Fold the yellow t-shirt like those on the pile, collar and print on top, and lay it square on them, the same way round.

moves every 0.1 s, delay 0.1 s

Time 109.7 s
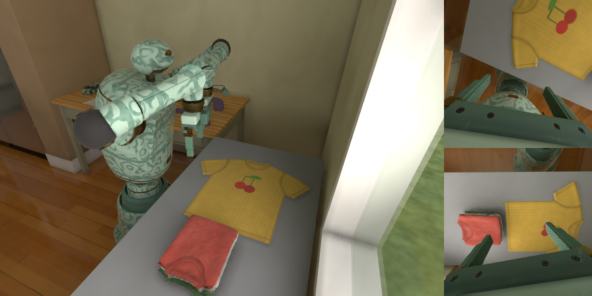C532 R477608428501600500518500598110e427567377 L482623498500600500483500401110e498558569

hold
B501497495
B504491481
R499500499 B508482463
L499500497 B512474447
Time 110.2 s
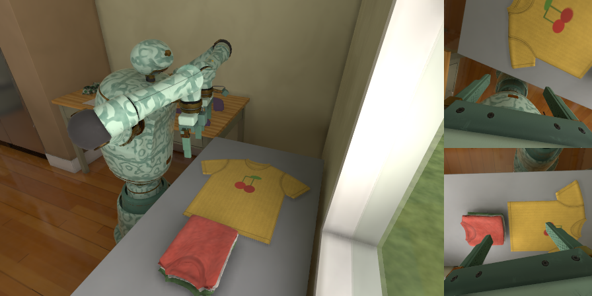C532 R475608423500600499521501598110e424567375 L482623494500600499480499402110e499558565

B514468437
L499499499 B514467433
R499499500 B513469436
B511474446
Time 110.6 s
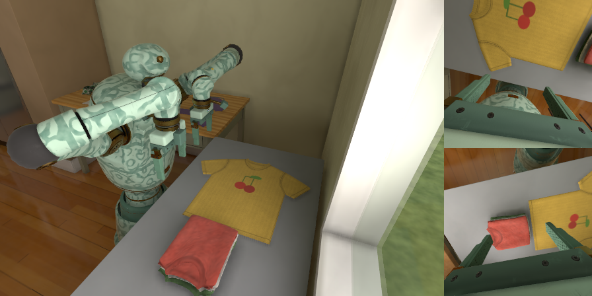C532 R458608393500600500540500592110e398567356 L480623460500600500460500408110e512558525

B509480461
B505489480
hold
hold
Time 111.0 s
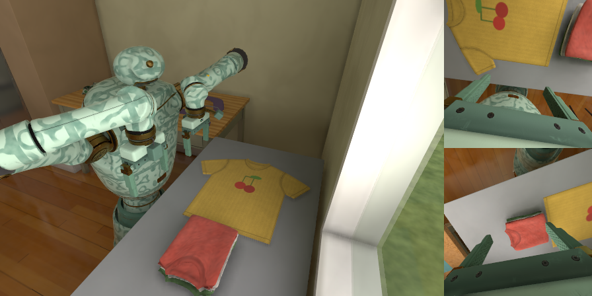C532 R451608382500600500547500588110e387567350 L477623448500600500454500411110e514558510

hold
hold
R501500499500501500500 L501500500500501500500
R503499502500502500496e504501499 L504499502500502500496
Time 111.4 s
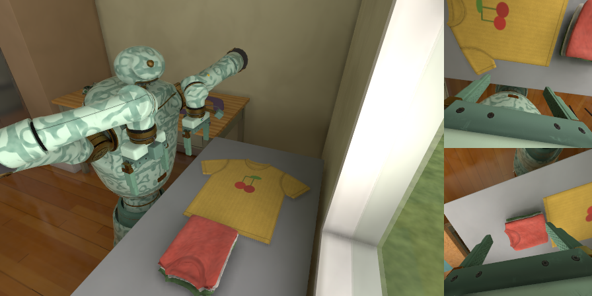C532 R451608383500600500547500588110e388567350 L477623449500600500453500411110e514558511

R507499503500504500500e509502498 L508499505500504500500
R511500503500506500495e513501499 L512500506500506500494
R515501504500508500500 L516501507500509500500
R518501505500510500494 L520501508500510500494
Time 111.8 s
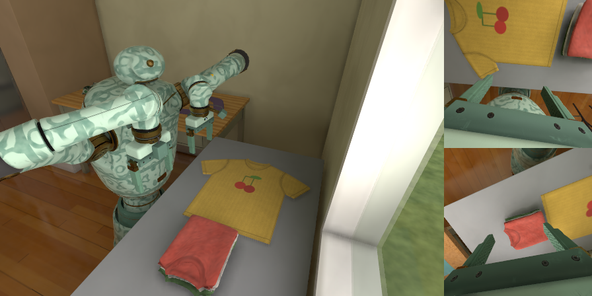C532 R455608384500600500553500585101e391567350 L481623451500600500448500415101e515560513

R521502506500513500500 L524500510500512500500
R524503506500514499493 L528501512500514500493
R526505506500515500500 L530503513500516500500
R528507506500516500494 L531504514500516500494
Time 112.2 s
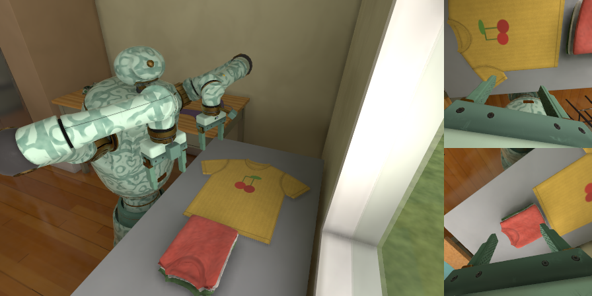C532 R465610386500600500570500572088e403565352 L494624455499600500431499428088e521568523

R527508506500516500500 L531504513500516499500
R527509506500516499494 L531505513500516499494
R526510506499515499500 L530506512500516499500
R526511506499515499495 L530507512500515500495
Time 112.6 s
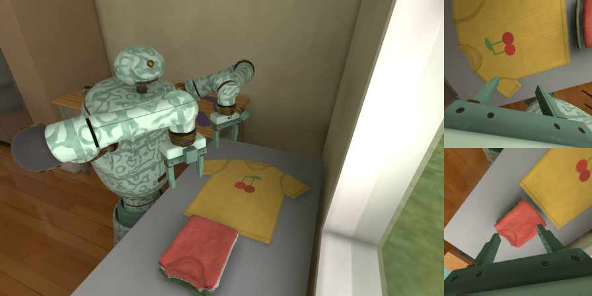C532 R476613388500600500583500556076e411564353 L505626460500600500417499444076e524573529

R525512506500515499500 L529507512500514500500
R524513505500514499495 L528508512500514499495
R523514504500514500500 L527509511500514499500
R523515504500514500496 L527509511500514500496
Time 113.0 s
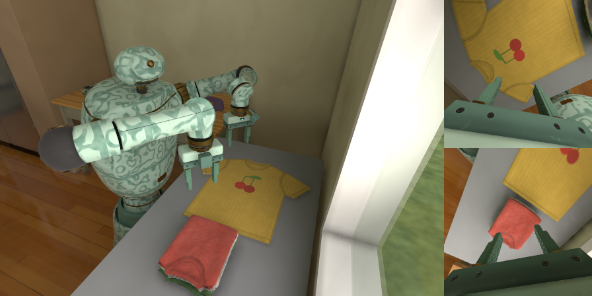C532 R487619391500600500594500535066e424567357 L519630466500600500407500465066e526583538

R523516504500513499500 L527510510500513500500
R522516504500513499496 L526510510500513499497
R521517503500513499500 L524511510500513499500
R521518503500512500500 L524512510500513499497
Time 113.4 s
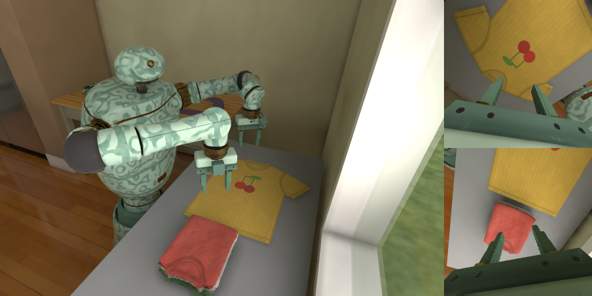C532 R497626392500600500599500517058e432570359 L530634470500600500401500483059e527590542

R521519502500512500500 L524513509500512500500e501519506
R520519502500512499496 L524513509500511500500e501519504
R519519502500511499500 L522513509500511499500
R518520502500511499500 L522513508500512499497
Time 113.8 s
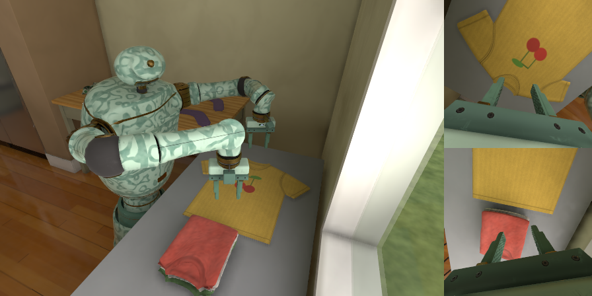C532 R506634393500600500600500500054e440575363 L540640474499600500400499500056e527597544

R518521501499511500500 L522514508500511499500
R518521500499511500500 L521515508500511500500
R517521501500510499500 L520515508500510500500
R516521501500510499500 L520516507500510499500
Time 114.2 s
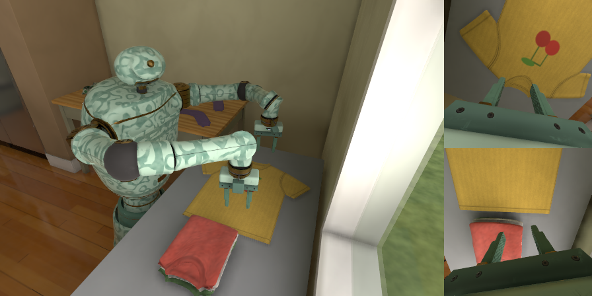C532 R513643393500600500599500484054e447581366 L549647477499600500401499516053e527603545

R516523500500510499500 L519518506500510499500
R516526499500509500500 L519520506500509499500
R514529499500508500500 L517524506500508500500
R512530499500508499500 L515526505499508500500
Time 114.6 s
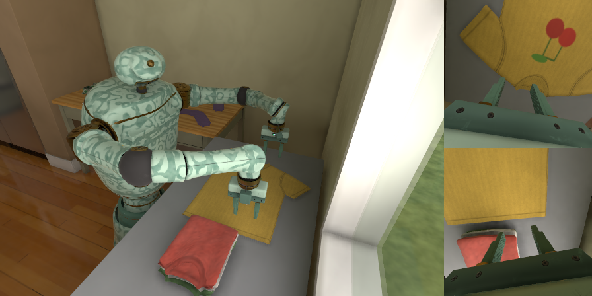C532 R519653393499600500596501472054e451587369 L556654479500600500404500528053e527608545

R510528500499507499500 L512525504499507499500
R508525500499505499500 L510522503500505499500
R506521500500503500500 L508518502500504499500
R504516499500503500500 L506514502500503499500
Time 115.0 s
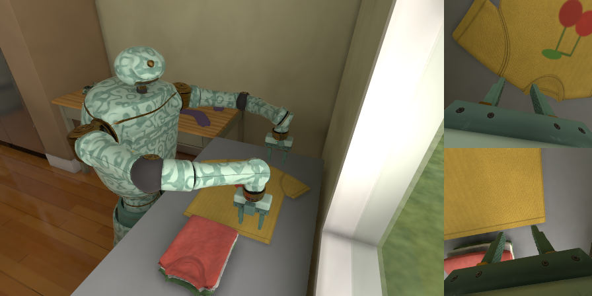C532 R524665393500600500593500463054e456596373 L561665481500600500407500537053e526616544

R503510499 L503509502
R502506500500501499500 L502505501500501500500
hold
hold
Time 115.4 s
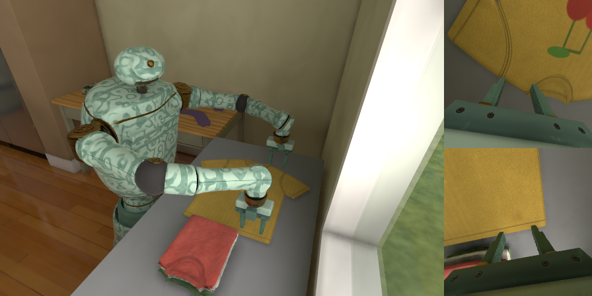C532 R525668393500600500592500461054e457598374 L563668482500600500408500539053e525618543

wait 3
L499499501
R499499501
hold
hold
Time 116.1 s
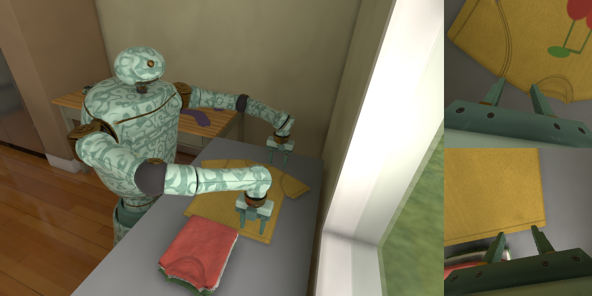C532 R525668393500600500592500461054e456598373 L563668482500600500408500539053e525618544

hold
R499500500 L499501500
R499502500 L499502500
R499505500 L499505501
R499507500 L500507501
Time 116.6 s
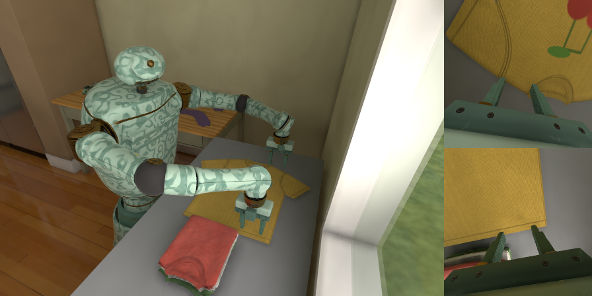C532 R525669393500600500592500461054e456599373 L562669482500600500408500539053e525618544

R499508500 L500508501
R499509500 L499508500
R499509500 L499508501
R499508500 L499508501
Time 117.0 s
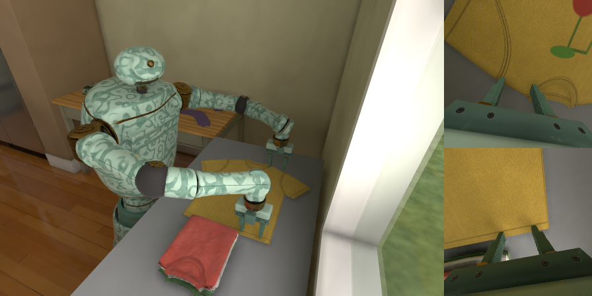C532 R525673392500600500592500461054e457601374 L562673482500600500408500539053e525620544

R499508500 L500508501
R499508500 L500508500
R499506500500500500497 L499506500
R499505500 L499504500
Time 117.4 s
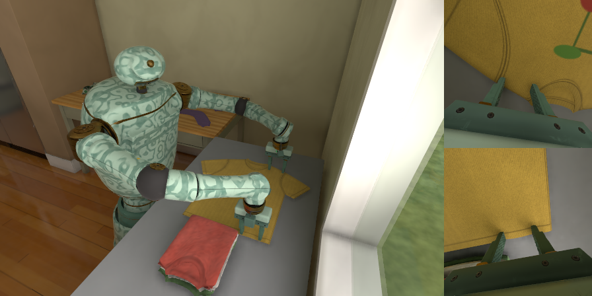C532 R524676392500600500592500461051e457602374 L562676482500600500408500539053e524622544

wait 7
L501500500
hold
hold
hold
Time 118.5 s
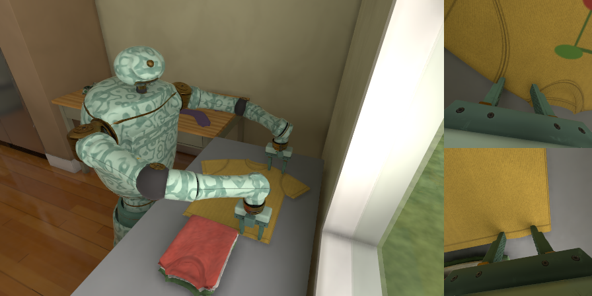C532 R524676392500600500592500461051e457602374 L562677482500600500408500539053e524622543

L500501499
R499504499
R499503499 L500502500
L500502500
R499502500 L500502500
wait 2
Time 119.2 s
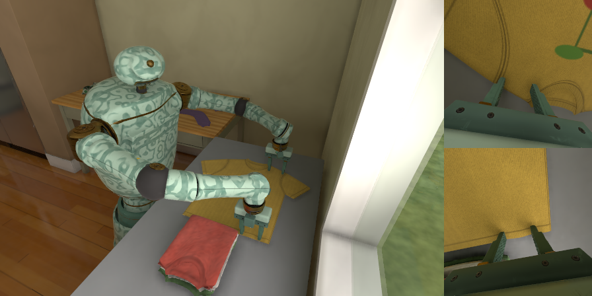C532 R524676393500600500592500461051e457602374 L562677482500600500408500539053e524622543

hold
R500502499500500500492 L500502500500500500490
L500502500500500500490
R499502500500500500503
L500502500500500500503
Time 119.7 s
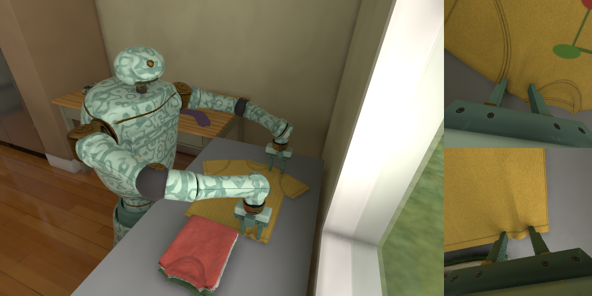C532 R524676392501600500592500461044e457602373 L562677482500600500408500539043e524622543

hold
L500502500
R500502500500500501490 L500502500500500499490
R500502500500500501490 L500502500500500499490
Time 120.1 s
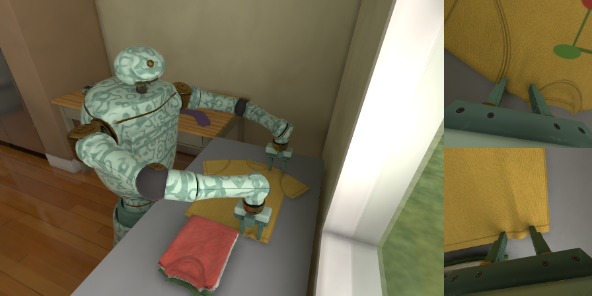C532 R524676392500600500592500461044e457602374 L563677482500600500408500539040e524622543

L500502500500500500490
R499502499500500500504 L500502500500500500504
R499502499500500500496 L500502500500500500500
R499502500500501500490 L500502501500500500503
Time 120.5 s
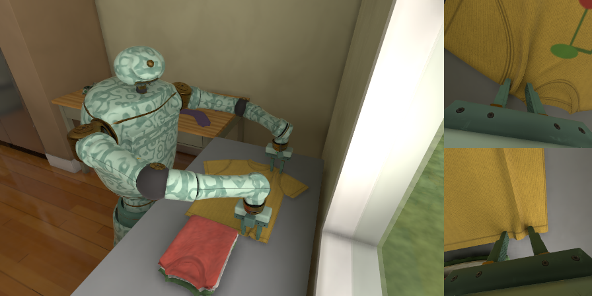C532 R524676392500600500592500461032e457602374 L563677482500600500408500539040e524622543

hold
R500502500500500500504
hold
hold
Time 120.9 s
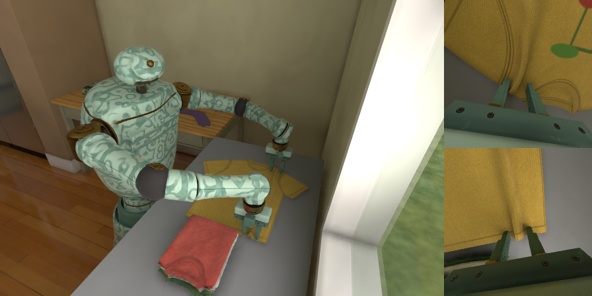C532 R524676392500600500592500461034e457602374 L563677482500600500408500539034e524622543

R499502500500500500490 L500502500500500500490
R499502500500500500490 L500502500500500500490
L500502500500500500504
R500502499500500500504
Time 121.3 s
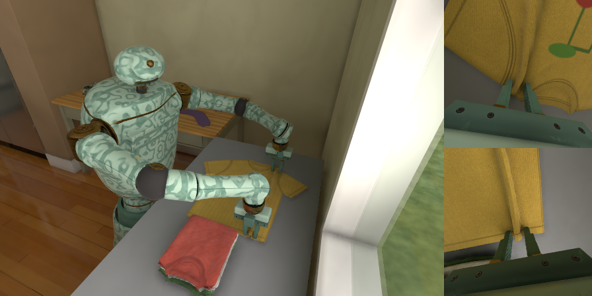C532 R524676392500600500592499461024e457602374 L563677482500600500408500539027e524622543

hold
hold
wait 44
R499502500500500500490 L499502500500500500490
R499502500500500500490 L499502500500500500490
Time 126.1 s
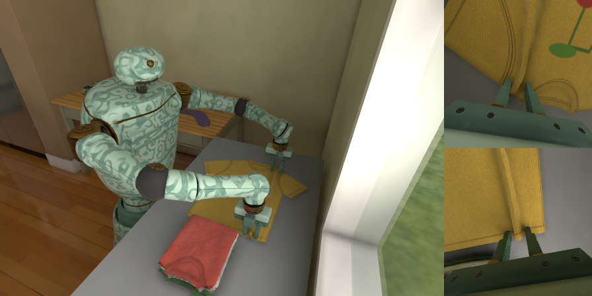C532 R524676392501600500592499461027e457602373 L563677482500600500408500539028e524622543

hold
R500502500500500501503 L500502501500500500504
R500502500500500501496 L500502501500500500497
hold
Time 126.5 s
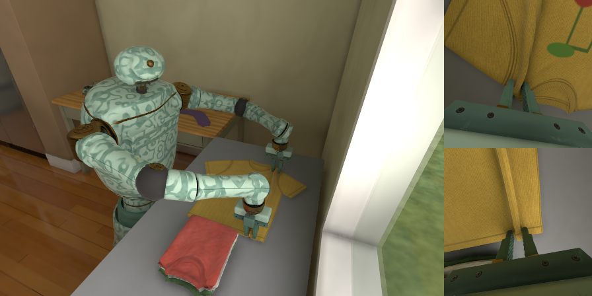C532 R524676392500600500592500461021e457602374 L563677482500600500408500539022e524622544

hold
hold
R499502499500500500494 L500502500500500500493
hold
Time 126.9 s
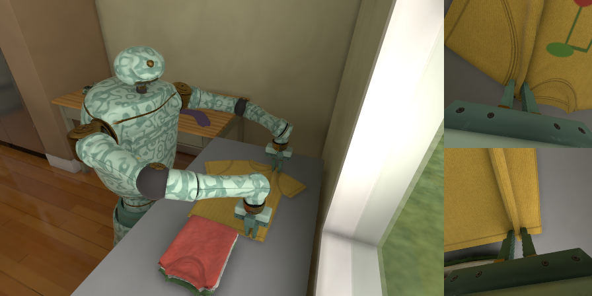C532 R524676393500600500592500461008e457602374 L563677482500600500408500539007e524622544

L500502500500500500503
R500503500500500500495 L500502500501500500495
L499502500501500500495
hold
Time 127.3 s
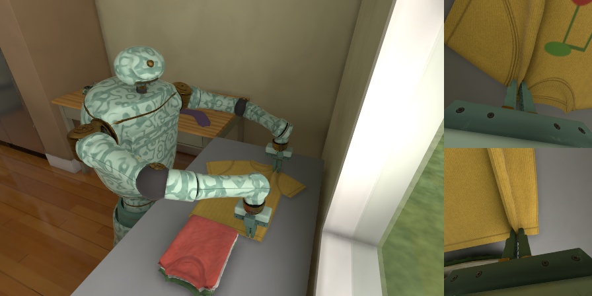C532 R524676392500600500592500461004e457602374 L563677482500600500408500539004e524622543

hold
hold
L500502500500500501490
hold
hold
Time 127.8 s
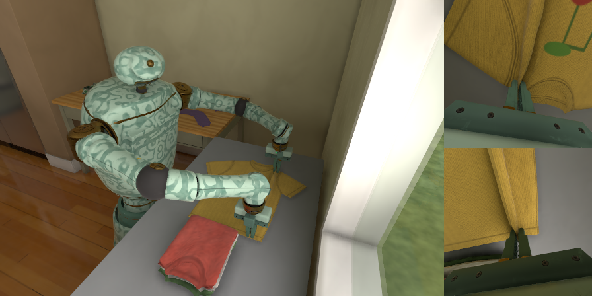C532 R524676392500600500592500461004e457602374 L563677482500600500408500539003e524622543

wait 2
R500502500
R500500500 L499500501
R500498500 L499498502
R499495501 L499495502
R499491502 L499491502
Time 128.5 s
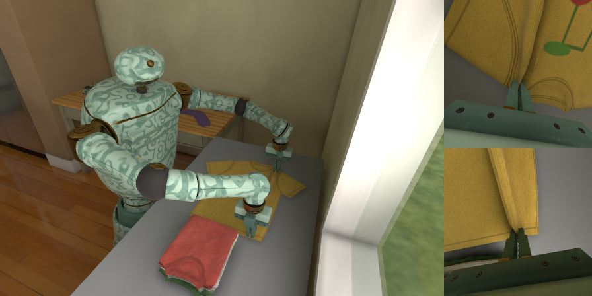C532 R524675392500600500592500461004e457602374 L563677483500600500408499539003e524622544

R498488503 L499488503
R499486503 L499487504
R499484504 L499485504
R499482504 L499482504
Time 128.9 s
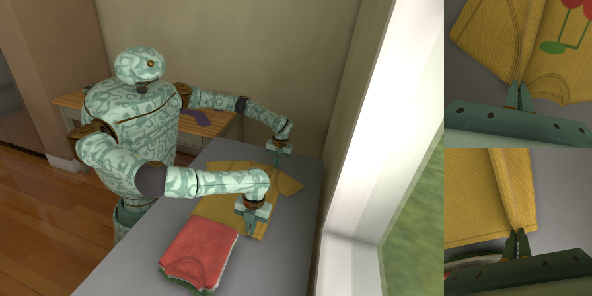C532 R524670393500600500592500461004e456598373 L562672484500600500408500539003e525619545

R499480504 L499480505
R500477505 L499478505500500499500
R500476506 L500476506
R501475506499500498500 L501475506499500499500
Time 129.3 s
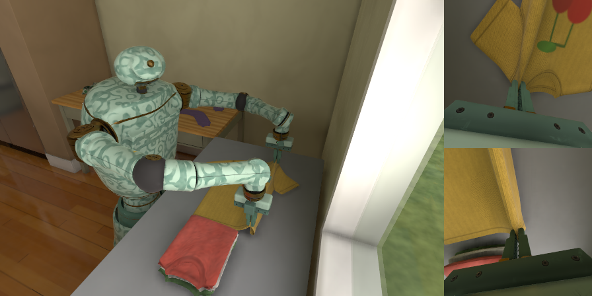C532 R524662396500600500592500461004e456593374 L562664485501600500408500539003e525615548

R501475505 L501476506499500498500
R501476505499501497500 L501476506499500497500
R501475506499500496500 L501475506499500496500
R501475507498500495500 L501475507498500496500
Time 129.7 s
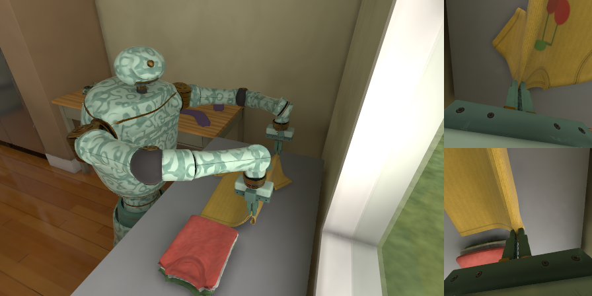C532 R525652398504600498592496461004e455587373 L563654488504600499408504539003e525610551

R502475506498500495500 L501475506498500495500
R502476505498500495500 L501476506498500494500
R502476505498500495500 L501476505498500494500
R502475505497500494500 L501476505497500494500
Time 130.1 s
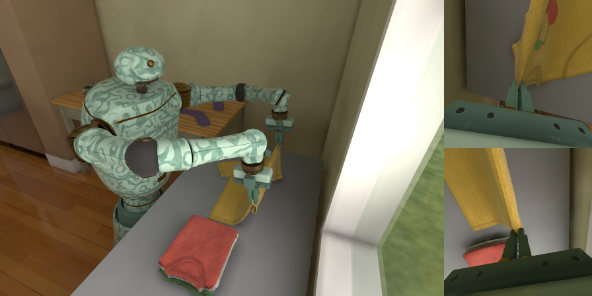C532 R526642400511599495591488461004e453581373 L564644490511599496409512539003e524606555

R501475504497500494500 L502475504497500494500
R501476503498500494500 L502476503498500494500
R502476502498500494500 L502476502498500494500
R502476501498500494500 L501476502498500494500
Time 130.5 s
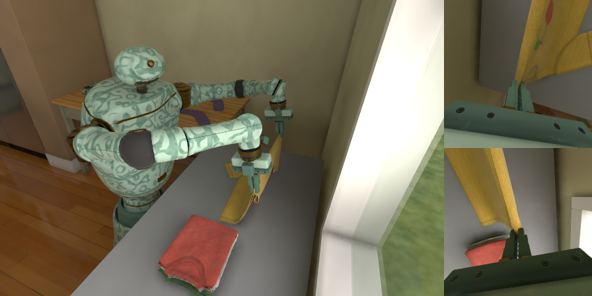C532 R526632402519598492590479462004e451575373 L565634492519598492410521538003e523602557

R502476501497500494500 L502476501497500494500
R502476500497500495500 L502476500497500495500
R504475499498500495500 L504475499498500495500
R505475498498500494500 L505474499498500494500
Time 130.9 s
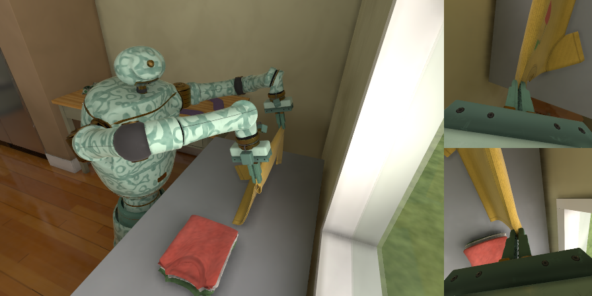C532 R527622402527596488588471463004e449570374 L566624492527596488412529537003e522598558

R506474498497500494500 L506474498498500494500
R508474498497500494500 L507474498497500494500
R509474498498500494500 L509475497497500494500
R510475497498500494500 L510475497497500493500
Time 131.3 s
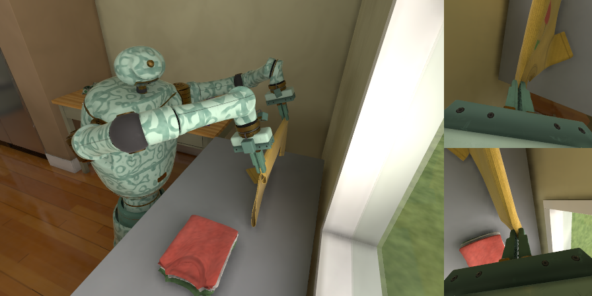C532 R531611401534593485585462464004e447566376 L569613491534593485414537536003e523595557

R510475496497500494500 L510475496498500493500
R511477496497500493500 L511476496498500493500
R512477496497500493500 L512478496497500493500
R513480495497500494500 L512480496497500494500
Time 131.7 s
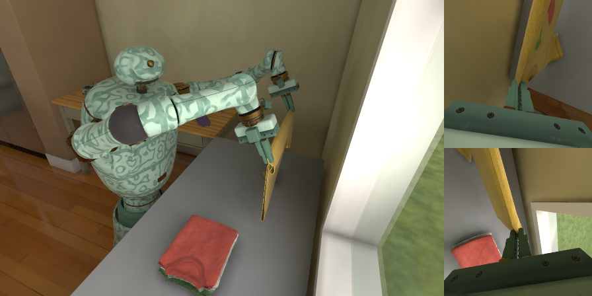C532 R535602399542589482582454465004e447563378 L574603489542589482418546535003e523592554

R513481496497500494500 L513480496497500494500
R513483495498500494500 L513482496498500494500
R513484495498500494500 L513484495498500493500
R515486494497500494500 L514486494497500493500e504503489
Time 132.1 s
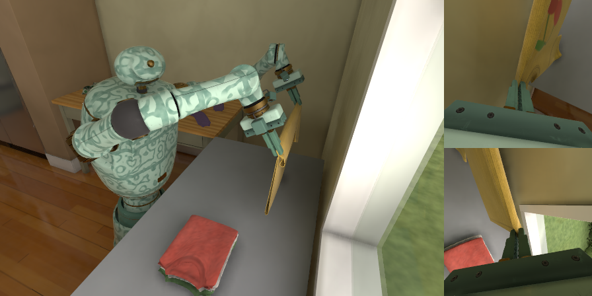C532 R541594397549585479578447467004e448561381 L579596487549585479422553533003e524591551

R516487494497500494500 L516488494497500494500
R517489493498500494500 L518489493498500494500
R517491492498500494500 L518490492498500494500
R517492492498500495500 L516491492498500495500
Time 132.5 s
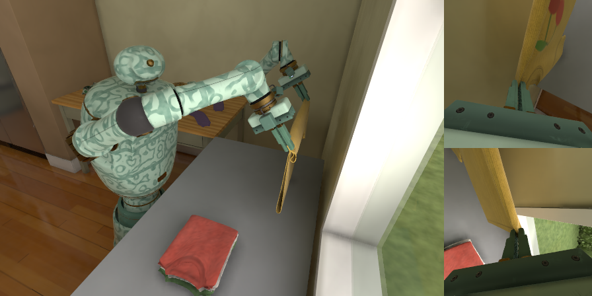C532 R548589395556580477573440469004e451562384 L586591485556580477427560532003e526592545

R516493493498500496500 L515492494498500496500
R513494495498500496500 L513494495498500496500
R511495495 L511495495498500496500
R509496496499500497500 L509496496
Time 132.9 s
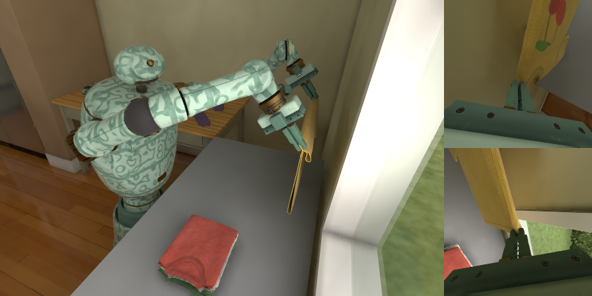C532 R554587392560576475570435470004e454563387 L593589482559576474430565530003e527592541

R507497497 L507497497499499498500
R504498498499500498500 L504497498
R502498499 L502498499500500498500
hold
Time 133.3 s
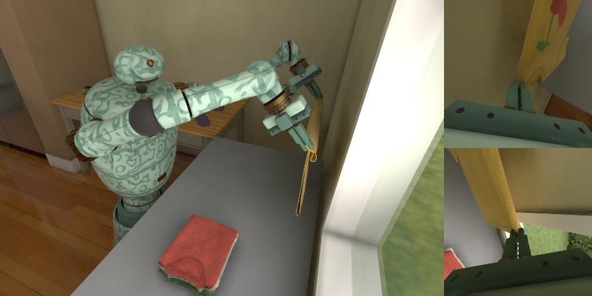C532 R557586391562574474568433471004e455564389 L595588480561575474431567529003e527592540

L500499500
hold
hold
hold
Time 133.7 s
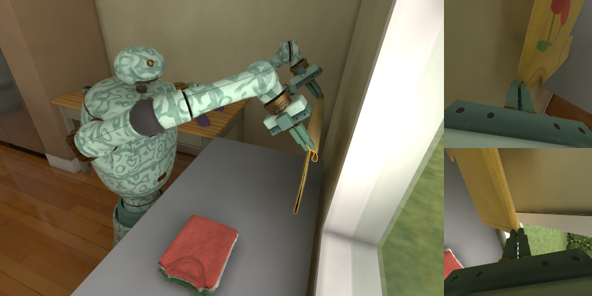C532 R557586390562574474568433471004e455564389 L596588480562574474432567529003e527592540

hold
L498499501
hold
hold
